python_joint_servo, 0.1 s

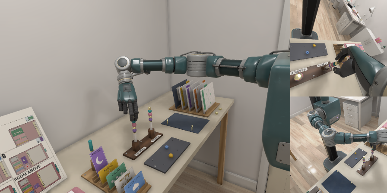R joints 90 19 -86 56 124 -98 -97, 575 -18 164, 1 1 -100, -73 68 0, 24, tips 15 27 124, 24 66 125, 6 66 125, -10 40 66, -21 39 59. Torso joints 613. Base. Camera 91 488 480, 60 -74 -32, -79 -61 -8
arm.servo_j([1.562, 0.327, -1.494, 0.979, 2.160, -1.706, -1.689])
arm.gripper.move(0.024)
arm.move_thumb(0.015, 0.027, 0.124)
arm.move_index(0.024, 0.066, 0.125)
arm.move_middle(0.006, 0.066, 0.125)
arm.move_ring(-0.010, 0.040, 0.066)
arm.move_little(-0.021, 0.039, 0.059)
torso.move(0.613)
base.move(0.000, 0.000, 0.000)

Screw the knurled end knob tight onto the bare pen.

arm.servo_j([1.578, 0.162, -1.513, 0.773, 2.068, -1.973, -2.099])
arm.move_middle(0.006, 0.067, 0.125)
arm.move_little(-0.022, 0.040, 0.059)
